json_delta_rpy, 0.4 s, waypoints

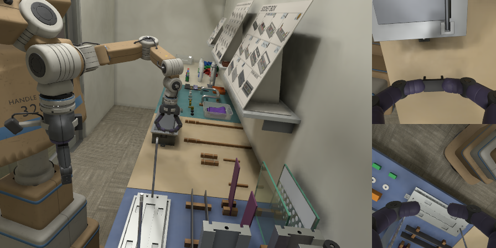R 345 -238 281, 1 -1 -100, -71 70 -1, 33, tips 0 -25 130, 0 24 131. L 364 410 103, 0 0 -100, 97 23 0, 19, tips 0 18 129, 0 -18 130. Base. Camera 680 -611 627, -20 89 -40, 95 27 12

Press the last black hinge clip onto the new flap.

{"right": {"position": {"x": 0.0, "y": 0.6, "z": 0.2}, "rotation": {"roll": -0.1, "pitch": 0.0, "yaw": 0.0}, "thumb": {"thumb_x": 0.0, "thumb_y": 0.3, "thumb_z": 0.1}, "index": {"index_x": 0.0, "index_y": -0.5, "index_z": 0.0}}, "left": {"position": {"x": 4.6, "y": 58.3, "z": -5.5}, "rotation": {"roll": 0.1, "pitch": 0.2, "yaw": 1.4}, "grip": 0.04, "thumb": {"thumb_x": 0.0, "thumb_y": -14.5, "thumb_z": -8.5}, "index": {"index_x": 0.0, "index_y": 23.2, "index_z": -13.7}}}
